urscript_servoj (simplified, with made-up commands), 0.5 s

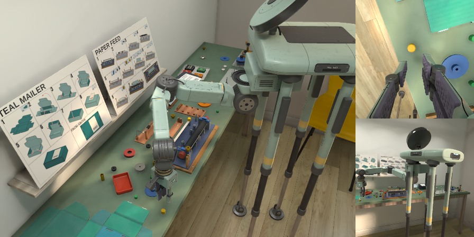R joints -3 102 -93 95 -78 87 47, 565 412 852, 0 -1 -100, 77 -64 0, 27. Torso joints 620. Base. Camera 499 1197 1826, 2 -80 -61, -100 -2 0
servoj([-0.0465, 1.7845, -1.6151, 1.6596, -1.3572, 1.5146, 0.8195])
rq_move(198)
set_torso([0.620])
set_base([0.000, 0.000, 0.0000])

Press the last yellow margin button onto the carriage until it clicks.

servoj([-0.0984, 1.7462, -1.6584, 1.5965, -1.4023, 1.4785, 0.7960])
set_base([0.000, 0.000, -0.0001])
